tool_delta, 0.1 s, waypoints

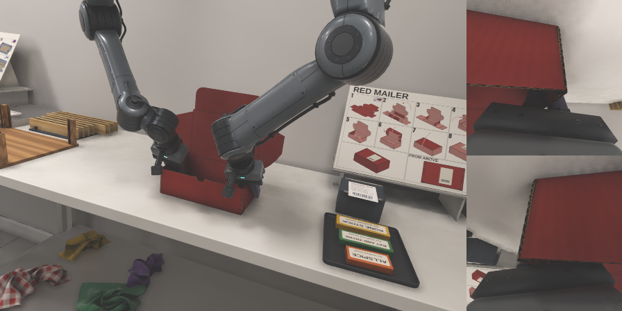R 95 363 807, 33 79 52, -93 18 32, 21. L -136 355 884, 12 81 58, -94 -10 33, 18. Base. Camera 398, 3 31 95, 99 -11 0

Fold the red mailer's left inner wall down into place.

R501502501501499499499 L501500504497499500482 B499500500
